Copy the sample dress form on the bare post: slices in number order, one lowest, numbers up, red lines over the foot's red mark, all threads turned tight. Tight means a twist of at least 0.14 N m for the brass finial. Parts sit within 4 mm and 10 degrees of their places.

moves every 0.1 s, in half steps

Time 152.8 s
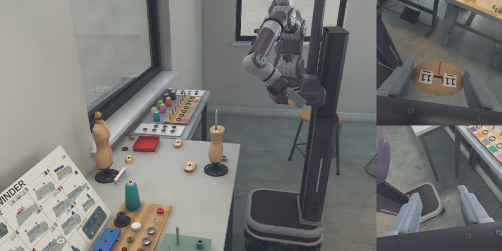C524 R604617765463564433413500549060e632541748 L604608543576564504505500400080e595539590

R500468500e500470500 L500468500e500468498
R500468500e500470500 L500466500e500468500
R500468500e500470500 L500468500e500468500
R500468500e500468502 L500468500e500468498
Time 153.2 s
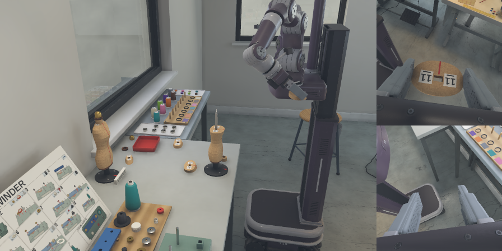C524 R603610765463564433413500549060e632535748 L604601543576564504505500400080e594532590

R502468500e500468502 L502470500e500468498
R502476500e499472504 L502476500e499470498
R500488500e499482506 L500488500e499482496
hold
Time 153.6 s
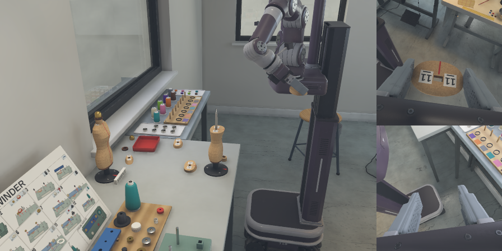C524 R604607765463564433413500549060e632529749 L604597543577564504505500400080e594526589

hold
hold
hold
B501500500
B507501496
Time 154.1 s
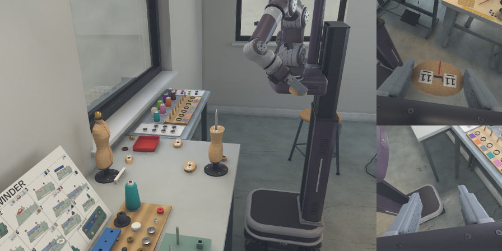C524 R603607765463564433413500549060e632529749 L604597543576564504505500400080e594526590

B518502489
B530503481
B542504474
B551505468
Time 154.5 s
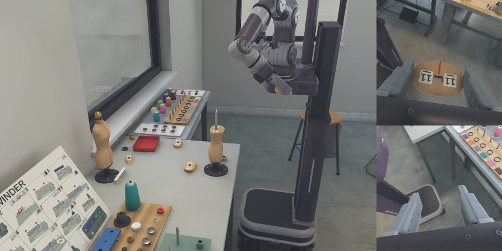C524 R598606768459564435415500553060e624529751 L587597547576565500500500400080e578526594

L493498502 B558506464
B562506462
B564506461
R501500502 B562506461
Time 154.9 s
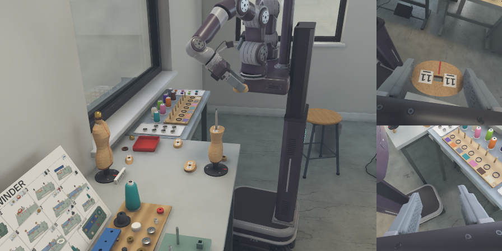C524 R583606776452564440422500563060e609529756 L548597558576564491489500401080e545526605

B557506464
B550505469
B541504475
B530503482
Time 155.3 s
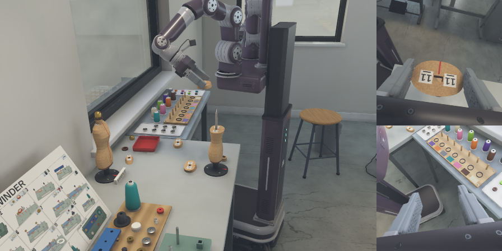C524 R571607785447565445428501570060e596529761 L515597570575564484479500402080e519526617

B517502489
hold
hold
hold
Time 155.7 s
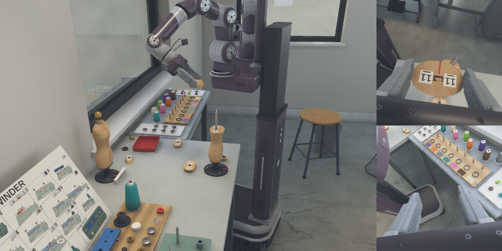C524 R571607786446564446430500571060e594529762 L510597573575564482477500403080e514526620

hold
hold
hold
hold
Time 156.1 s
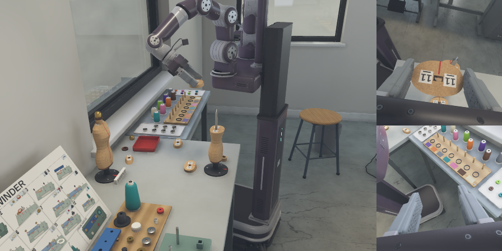C524 R570607786446564446429500571060e593529763 L510597573575564483477500403080e513526620

hold
L502514499
L502530500
L500534500
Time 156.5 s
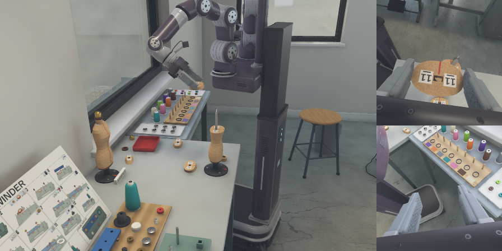C524 R571607786446564446429500571060e593529763 L511600573575564483478500403080e512527619

L500530500
L500518500
hold
hold
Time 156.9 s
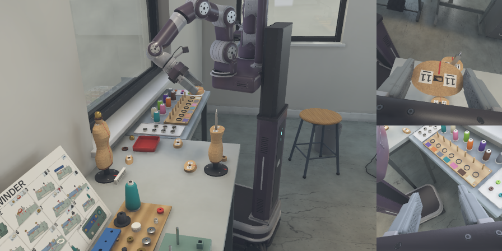C524 R570607786446564446429500571060e593529763 L510604573575564483477500403080e511529618

hold
hold
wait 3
L518506484
L537512466
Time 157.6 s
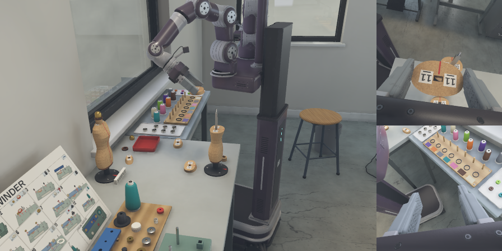C524 R570607786446564446429500571060e593529763 L512605572575564483478500403080e512529618

L553518449
L561520443500500500500
L558520446
L550516456
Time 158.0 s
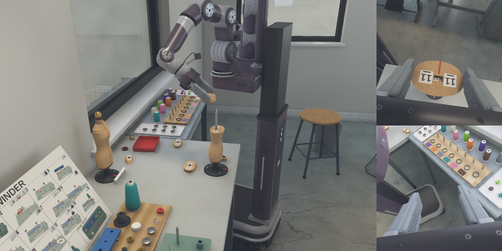C524 R571606786446564446429500571060e593529763 L523609560575565484479500402080e516531612

L537512468
L524508477
L516512485
L513518491500500498500
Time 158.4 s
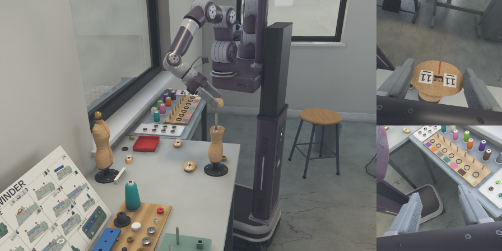C524 R570607786446564446429500571060e593529763 L529612555575565483478500402080e517532608

L505524495
L500526498
L500526502
L500528502
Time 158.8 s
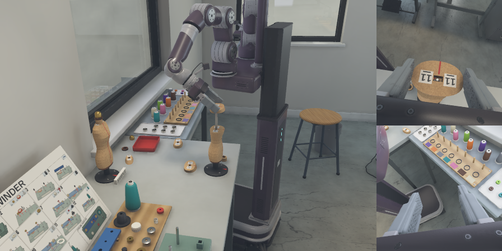C524 R570606786446564446429500571060e593529763 L530617554575564484478501402080e516536606

L500534500
L500542500
L500556500
L498564500
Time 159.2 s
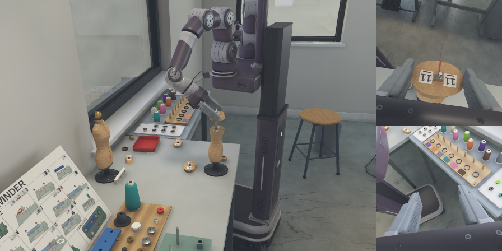C524 R571607786446564446429500571060e593529763 L530627554575564484479501402080e514541603

L500556502
L500540502
L500526502
L500516500
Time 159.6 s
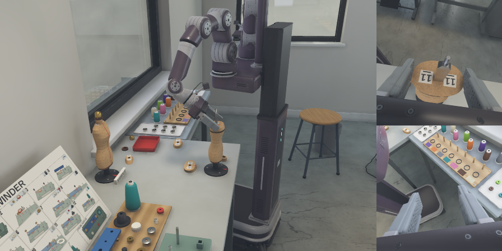C524 R570606786446564446429500571060e593529763 L530637554575564484478501402080e512547600

L500508500
hold
hold
L500498502500500500514
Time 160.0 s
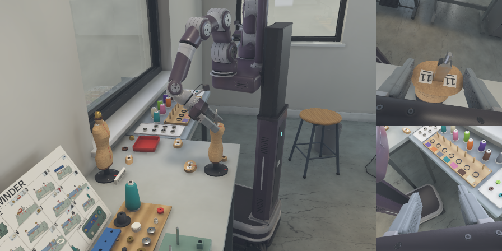C524 R570607786446564446429500571060e593529763 L530638554575564484478500402080e512548599

hold
hold
hold
L496496501
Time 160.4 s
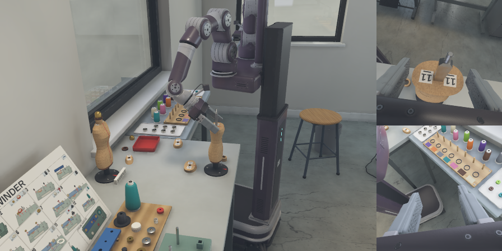C524 R570607786446564446429500571060e593529763 L530638554575564484478501402094e512548600

L479482503
L457466508
L433470513500498500500
L418492515
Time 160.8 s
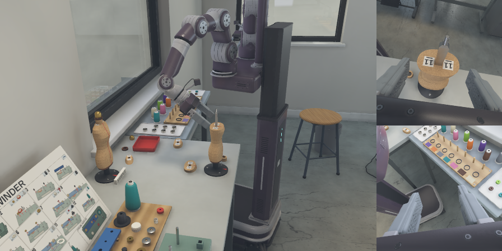C524 R571607786446564446430500571060e593529763 L519632556575564484479500402094e508546602

L423542512502496500500
L436590509502494500500
L445616507500494500500
L449618508500496500500
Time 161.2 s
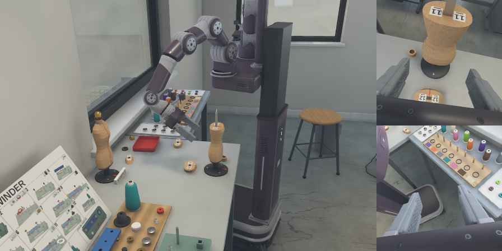C524 R570606786446564446429500571060e593529763 L505651558576563487483501401094e496562599

L454612512500496502500
L460604513
L469584511499498504500
L477564509
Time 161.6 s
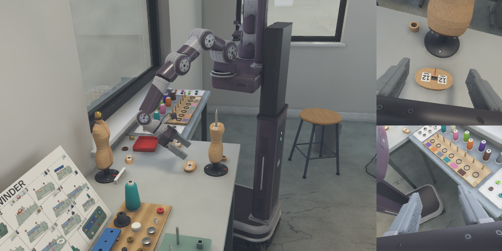C524 R570606786446564446429500571060e593529763 L497671561576564489485501401094e489583598

L488536505
L497514503500500502500
hold
hold
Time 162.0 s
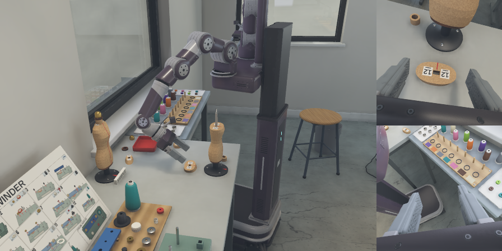C524 R570607786446564446429500571060e593529763 L496674561576564489485501401094e488588598

L502498500
hold
L508512500
L518536500498500500500
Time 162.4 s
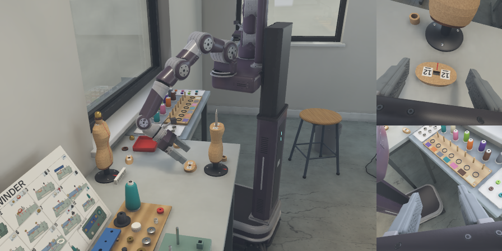C524 R570607786446564446429500571060e593529763 L497676561576564489485501401094e489588598

L525548500
L525546498
L519536496
L515524499
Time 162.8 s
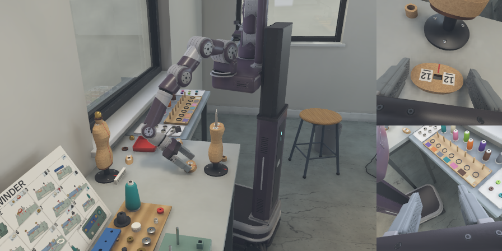C524 R570606786446564446429500571060e593529763 L501685561576564489486500401094e491596597

L508512500
hold
hold
L500498502500500502460
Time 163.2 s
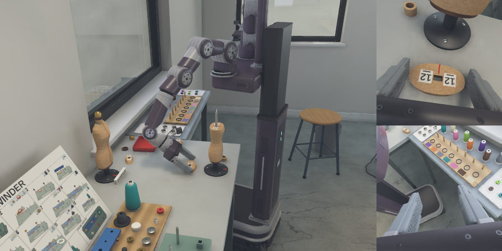C524 R570607786446564446429500571060e593529763 L502686560576564489485500401093e491597597

L500498502500500502460
L500498500500500500460
L502498500500500500490
L502498500500500500490
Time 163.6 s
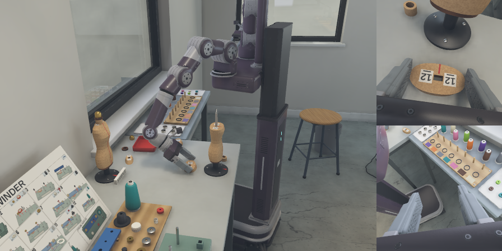C524 R570607786446564446429500571060e593529763 L502686561576564489485500401086e491597597

L500498500500500500490
hold
hold
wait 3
L501472502
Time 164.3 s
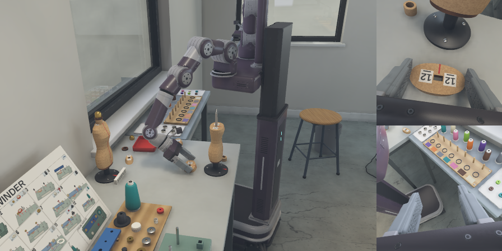C524 R570607786446564446429500571060e593529763 L502686561576564489485500401086e491597597

L502440500
L504412499
Re500502500 L507394498500500498500e511412507
L512380495501502496500
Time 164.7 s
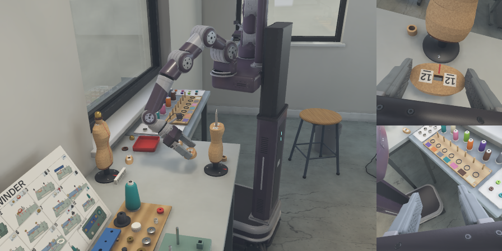C524 R570606786446564446429500571060e593529763 L502667560575565488484499401086e492581597

L514372493503502497500
L518370494503502497500
L520370494501502496500
L521372497501502496500
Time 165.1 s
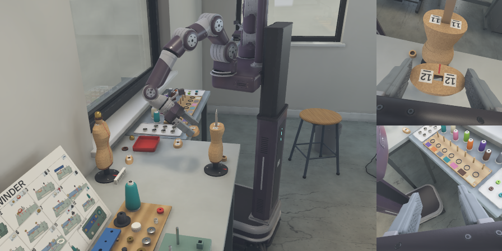C524 R570607786446565446429500571060e593529763 L506640558575564486481500402086e498558600

L523374499500502498500
L522380501500504498500
L522390501499504498500
L518410500
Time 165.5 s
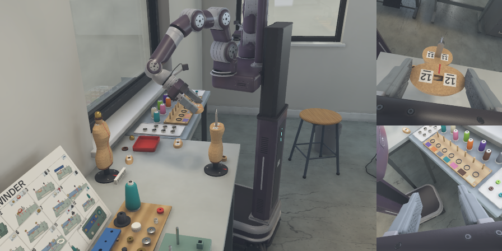C524 R570607786446564446430500571060e593529762 L510616558575564483478500402086e505540606

L514434501500500500500
L508464502
L504486501
hold
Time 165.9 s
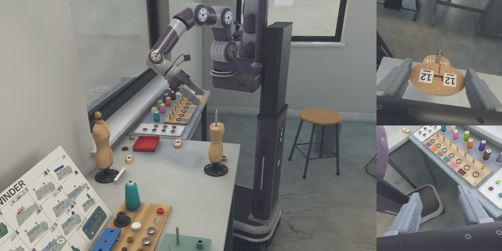C524 R570607786446564446429500571060e593529763 L512609558575564483478500402086e509535609

hold
L526502494
L554506488
L569506486
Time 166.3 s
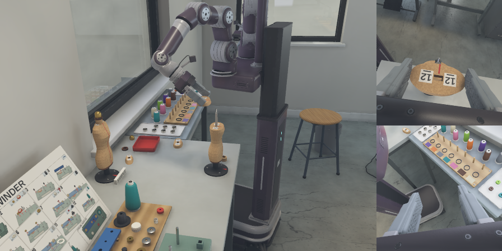C524 R570607786446564446429500571060e593529763 L519610556575564483478500402086e511534608

L567506485
L552506490499500498500
L534506494
L519514496
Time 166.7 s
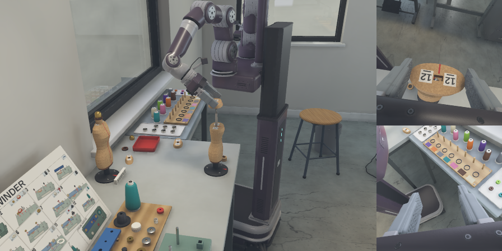C524 R571607786446564446430500571060e593529763 L529612554575564483478500402086e517533608

L509522498
L502528500
L500530500
L500528500
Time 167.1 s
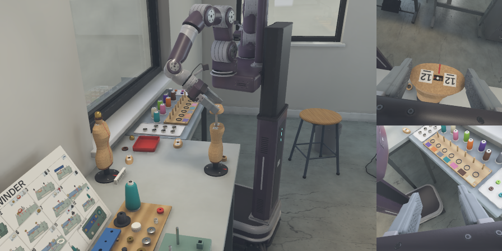C524 R570607786446564446429500571060e593529763 L530618554575563483478500402086e516536606

L500530500
L500542500
L500554500500502502500
L500554500
